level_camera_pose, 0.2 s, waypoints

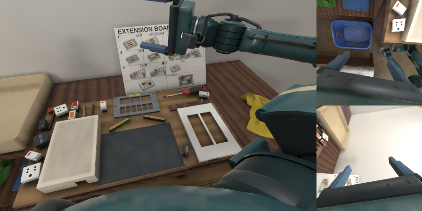R -38 136 426, -95 -3 32, 0 -99 -11, 110. L -463 345 54, 1 100 0, 100 -1 6, 110. Base. Head -34 46. Camera 510, 0 72 70, 100 0 0
R491534356405497532500401489110 L384586264501600500600499506110 B500500500 E500500

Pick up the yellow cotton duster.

R511549371425518564509408538110
